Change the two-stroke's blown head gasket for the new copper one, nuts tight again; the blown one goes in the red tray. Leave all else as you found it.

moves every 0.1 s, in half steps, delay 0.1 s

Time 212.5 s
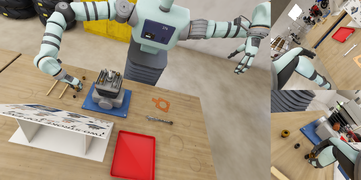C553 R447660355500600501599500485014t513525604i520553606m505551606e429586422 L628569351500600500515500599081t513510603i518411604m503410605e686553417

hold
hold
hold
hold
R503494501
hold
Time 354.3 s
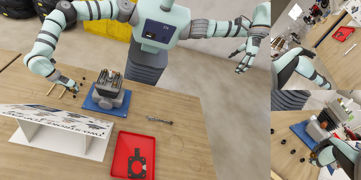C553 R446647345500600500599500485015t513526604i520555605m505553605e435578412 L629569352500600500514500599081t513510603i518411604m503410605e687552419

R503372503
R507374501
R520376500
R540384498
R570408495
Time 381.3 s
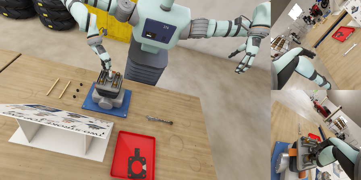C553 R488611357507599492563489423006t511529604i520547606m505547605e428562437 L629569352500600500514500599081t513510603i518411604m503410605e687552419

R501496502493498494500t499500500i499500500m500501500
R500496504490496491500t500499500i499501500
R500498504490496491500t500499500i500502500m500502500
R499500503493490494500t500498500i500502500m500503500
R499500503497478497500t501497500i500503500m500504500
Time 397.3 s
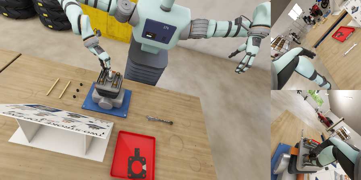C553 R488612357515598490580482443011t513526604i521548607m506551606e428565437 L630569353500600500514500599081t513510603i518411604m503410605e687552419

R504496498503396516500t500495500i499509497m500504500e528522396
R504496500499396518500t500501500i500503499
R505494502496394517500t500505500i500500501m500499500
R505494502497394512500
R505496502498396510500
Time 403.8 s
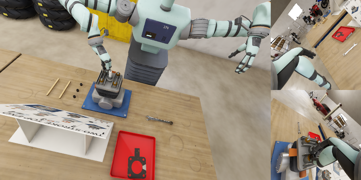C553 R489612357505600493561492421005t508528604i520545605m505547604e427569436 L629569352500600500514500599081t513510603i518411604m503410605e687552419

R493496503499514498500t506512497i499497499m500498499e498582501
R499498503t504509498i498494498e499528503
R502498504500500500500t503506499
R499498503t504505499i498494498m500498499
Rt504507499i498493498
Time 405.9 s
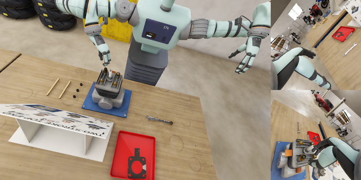C553 R485599357501600500561500421022t512522604i520557605m505556605e428578431 L630569352500600500514500599081t513510603i518411604m503410605e687552419

R397502504500468500500
R390512503500462500500
R394530503500458500500
R411556502501456502500
R435580502499454503500
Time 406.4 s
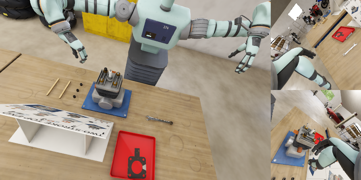C553 R457602357501600500583499445022t512522604i520557605m505556605e426577437 L629569353500600500514500599081t513510603i518411604m503410605e687552419

R462600504499456503500
R484610503502460504500
R495614502502464504500
R501614502499468503500
R503612503498474501500
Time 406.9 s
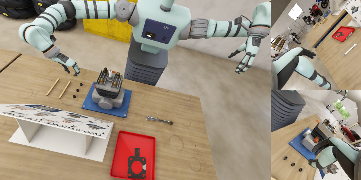C553 R447630357501600501598499482022t512522604i520557605m505556605e428587430 L629569352500600500514500599081t513510603i518411604m503410605e687552419

R502606504501484502500
R501592502501492502500
R501574502
R502552504
R502534504
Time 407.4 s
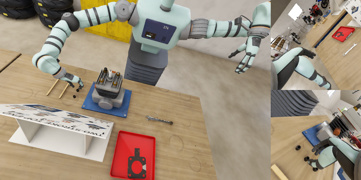C553 R447658357501600501600499496022t512522604i520557605m505556605e432600425 L629569352500600500514500599081t513510603i518411604m503410605e687552419

R501524502
R503514501
R503504501
hold
hold
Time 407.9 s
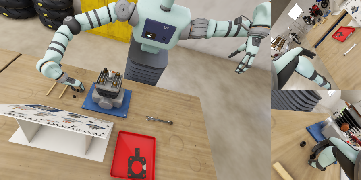C553 R447665357500600501600500496022t512522604i520557605m505556605e433603424 L629569352500600500514500599081t513510603i518411604m503410605e687552419

R501498502498498501500t500504500i500496500m500497500
R501498502498496501500m500496500
R501498502500496500500i499496500
Rt500503500i499495500m500496500
Rt500503500m500496500
Ri500495500m500496500
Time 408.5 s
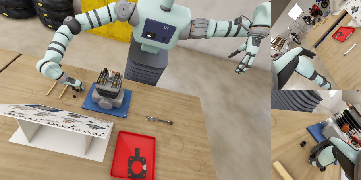C553 R447665357500600500600500498013t513526604i520552605m505551605e433603424 L629569352500600500514500599081t513510603i518411604m503410605e687552419

R498498501t500503500i500495500m500496500
Rt500498500i500495500m500501500
Rt500499500i500498500m499500500
Rt500505499i499498499m500498499
R499496503t501510497i499497498m500496498
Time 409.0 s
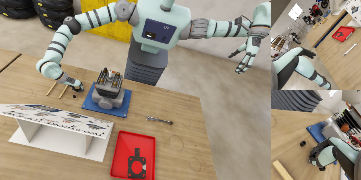C553 R447665357500600500600500498010t513526604i520548606m505549605e434603423 L629569352500600500514500599081t513510603i518411604m503410605e687552419

R501492502t501511497i499495498m500495498
R501484502
R501478502i499494498
R501474502
R501466502m500495498
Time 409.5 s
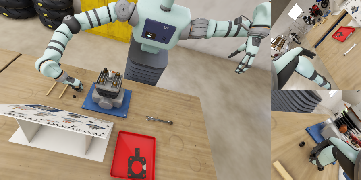C553 R447662357500600500600500498006t513529604i520548605m505548605e433601424 L629569352500600500514500599081t513510603i518411604m503410605e687552419

R501444502500498500500
R503424503500490500500
R501418502500470500500
R501420502500444500500
R501420502500422500500
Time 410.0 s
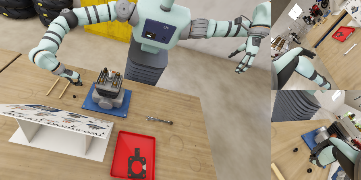C553 R447647357500600500600500510006t513529604i520548605m505547605e431593423 L629569353500600500514500599081t513510603i518411604m503410605e687552419

R501420502502406499500
R503418501502398499500
R504418500500398500500
R503418501501400502500
R503420501501398502500e545390463
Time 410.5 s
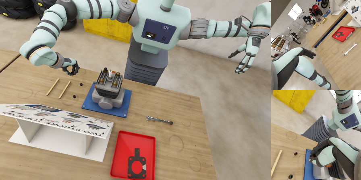C553 R447625357501600499557500582006t513529604i520548605m505547605e438573408 L629569352500600500514500599081t513510603i518411604m503410605e687552419

R506424499501398502500e549388478
R511430500501398502500e542406492
R519438498501398502500
R527450492501398502500
R536458487501398502500
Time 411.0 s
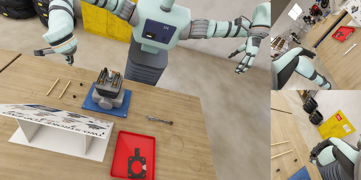C553 R451605356501600499455501589006t513529604i520548605m505547605e449544406 L630569352500600500514500599081t513510603i518411604m503410605e687553419

R545468487501398502500
R554476485500400500500
R562484482500402500500
R567492479500402500500
R571496478501400497500
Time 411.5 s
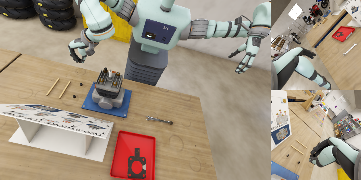C553 R463599352500600500402500521006t513529604i520547605m505547605e451537409 L630569352500600500514500599081t513510603i518411604m503410605e687553419

R570496476500400496500
R571498478498400496500
R571498478498400496500
R571498478501402497500e477528503
R569498478501404497500e478534499
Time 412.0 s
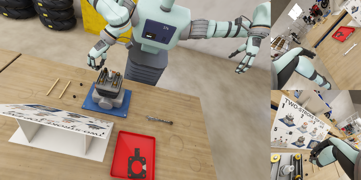C553 R484599345500600501428501431006t513529604i520548605m505547605e448538412 L630569352500600500514500599081t513510603i518411604m503410605e687553419

R565498478500408496500
R553500481500424496500
R537502486498442496500
R523520492500466496500
R510536498503484497500
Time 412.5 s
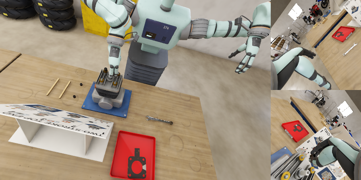C553 R500599339499600502498502400006t513529604i520547605m505547605e445545411 L629569352500600500514500599081t513510603i518411604m503410605e687552419

R503536501
R498528501
R498514501
R499502503
hold
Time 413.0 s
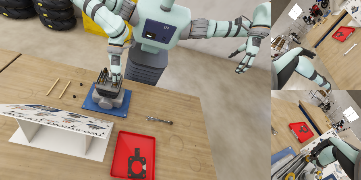C553 R502607339500600503506503400006t513529604i520547605m505547605e444549409 L629569352500600500514500599081t513510603i518411604m503410605e687552419

hold
R499500503
R498504501500498500500
R498506501
R499506503t500509497i499496499
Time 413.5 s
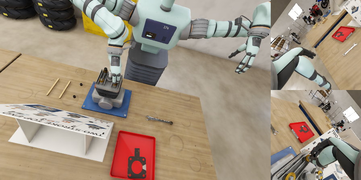C553 R502609339500600503506503400006t513529604i520547605m505547605e444549408 L630569352500600500514500599081t513510603i518411604m503410605e687552419

R501504502
R501504502
R499504503
R499504503
R499502503
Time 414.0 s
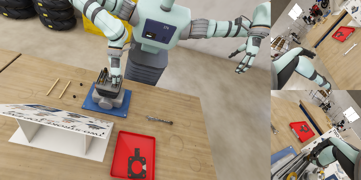C553 R502611339500600503506503400006t513528604i520548605m505547605e444550408 L630569352500600500514500599081t513510603i518411604m503410605e687552419

R499502503500502500500
R499500503500516500500
R499500503498532501500
R499500503497548499500
R499500503497564499500
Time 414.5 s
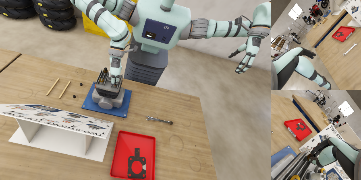C553 R502611339501600502484502401006t512528604i520548605m505547604e447549405 L630569352500600500514500599081t513510603i518411604m503410605e687552419

R499500503498584501500
R501500502497598503500
R501500502497604503500
R501500502497604503500
R501500502498606505500
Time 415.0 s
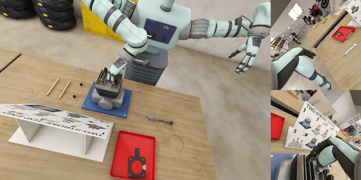C553 R502611339500600500417500444006t511529604i520548605m505547604e460545394 L630569352500600500514500599081t513510603i518411604m503410605e687552419

R500500500499606507500
R500500500500604509500
R500500500500604511500
R500500500502604510500t504509497m499494497
R498500501502604505500
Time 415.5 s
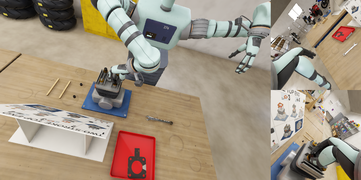C553 R502611339493600504409492540006t511529603i520548606m505548605e481546383 L630569352500600500514500599081t513510603i518411604m503410605e687552419

R496500502501604502500
R496500502497604499500
R497500503492604497500
R497500503490604498500t501507499i499494498
R498500505491604500500
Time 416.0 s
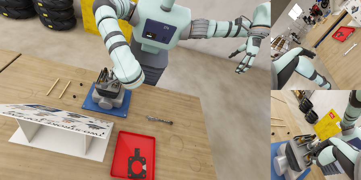C553 R502611339499600506484494598005t514530603i521549606m504547604e484555379 L630569352500600500514500599081t513510603i518411604m503410605e687552419

R498500505492604501500e410580520
R497500503494606501500t500508498m501497499
R497500503496606500500
R497500503497606499500
R497500503499606498500
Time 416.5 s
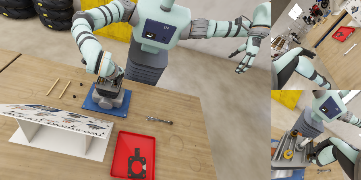C553 R502611339499600500574501567005t513529604i521548606m505546604e461576385 L630569352500600500514500599081t513510603i518411604m503410605e687552419

R497500503500606500500e452582550
R499500503500606500500
R499500503501606502500
R499500503502606504500
R499500503502604504500
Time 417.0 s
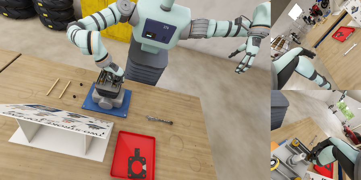C553 R502611339496600502593504463005t512529604i521548606m505546604e446597400 L629569352500600500514500599081t513510603i518411604m503410605e687552419

R501498502501596502500e491526519
R501498502500560500500
R501498502499520498500
Rt503509497
hold
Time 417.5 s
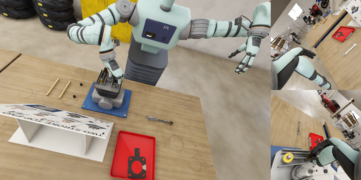C553 R502611339497600504567505425005t512529604i521548606m506547604e445600403 L629569352500600500514500599081t513510603i518411604m503410605e687552419

Rt502507498i498496499m499497499
R501496502t500503500i499499500m500499500
Rt499500500i500501500m500501500
R499496503500498500500t500499500m501502500
R499496503500496500500t500498500i500502500m500503500
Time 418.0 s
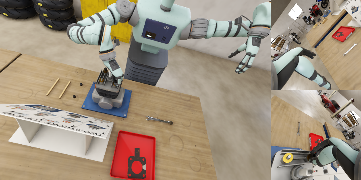C553 R502611339497600504567505426008t512527605i521549606m505547605e445600403 L629569352500600500514500599081t513510603i518411604m503410605e687552419

R501496502500486500500t500498500i500502500m500503500
R501496502498468501500t500495500i500507500m500507500
R499498503497434499500t500495499i500507499m500507500
R497498503498404496500t501497500
R499498503499394494500i499502500
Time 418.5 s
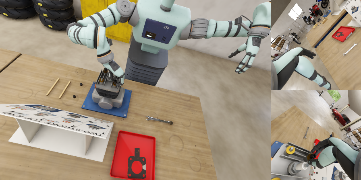C553 R502611339496600502590504457020t512523604i521556605m505555605e446598401 L630569352500600500514500599081t513510603i518411604m503410605e687552419

R499496503499392494500
R499496503498390496500
R501496502499390498500
R501496502501390497500
R501496502501390497500
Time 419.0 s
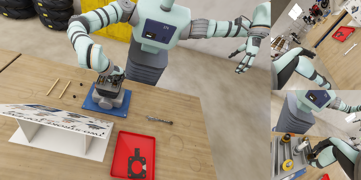C553 R502611339501600501582499557022t513522605i520557606m505556605e455583390 L629569352500600500514500599081t513510603i518411604m503410605e687552419

R501496502505390498500
R501498502510390498500
R500498500515390500500
R500496500517390504500
R500492500514390507500
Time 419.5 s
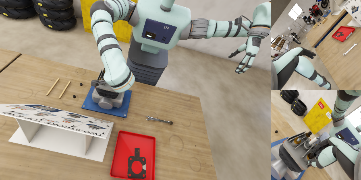C553 R502611339500599512491488599022t513522605i520557606m505556605e482559378 L630569352500600500514500599081t513510603i518411604m503410605e687552419

R497496503513388510500
R497498508505388507500
R497500508497388499500
R496500506493388490500e430466529
R498498505495390483500
